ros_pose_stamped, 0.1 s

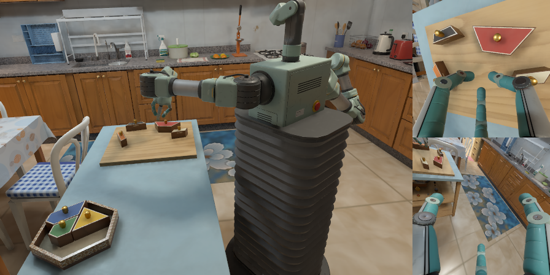R 287 -418 293, 86 31 -40, 30 -95 -9, 142, tips 0 -82 147, 71 41 147, -71 41 147. L 638 253 146, 35 12 -93, -13 -98 -18, 30, tips 0 23 146, 20 -12 146, -20 -11 146. Base. Camera -600 888 665, 72 -55 -43, -62 -78 -4
right_pose: {position: {x: 0.2873, y: -0.4177, z: 0.2928}, orientation: {x: -0.831, y: -0.101, z: -0.534, w: 0.120}}
right_gripper: {position: 0.1421}
right_thumb: {thumb_x: 0.0000, thumb_y: -0.0820, thumb_z: 0.1466}
right_index: {index_x: 0.0707, index_y: 0.0408, index_z: 0.1467}
right_middle: {middle_x: -0.0707, middle_y: 0.0408, middle_z: 0.1467}
left_pose: {position: {x: 0.6382, y: 0.2532, z: 0.1462}, orientation: {x: -0.979, y: 0.080, z: -0.172, w: 0.077}}
left_gripper: {position: 0.0303}
left_thumb: {thumb_x: 0.0000, thumb_y: 0.0234, thumb_z: 0.1463}
left_index: {index_x: 0.0201, index_y: -0.0115, index_z: 0.1464}
left_middle: {middle_x: -0.0198, middle_y: -0.0115, middle_z: 0.1465}
base: {forward: 0.0000, left: 0.0000, turn_left: 0.000}

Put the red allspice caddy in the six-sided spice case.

right_pose: {position: {x: 0.2873, y: -0.4180, z: 0.2926}, orientation: {x: -0.831, y: -0.101, z: -0.534, w: 0.121}}
right_thumb: {thumb_x: 0.0000, thumb_y: -0.0818, thumb_z: 0.1467}
right_index: {index_x: 0.0707, index_y: 0.0408, index_z: 0.1468}
left_pose: {position: {x: 0.6817, y: 0.2005, z: 0.1338}, orientation: {x: -0.977, y: 0.093, z: -0.177, w: 0.078}}
left_gripper: {position: 0.0301}
left_thumb: {thumb_x: 0.0000, thumb_y: 0.0235, thumb_z: 0.1463}
left_index: {index_x: 0.0201, index_y: -0.0117, index_z: 0.1464}
left_middle: {middle_x: -0.0201, middle_y: -0.0118, middle_z: 0.1466}
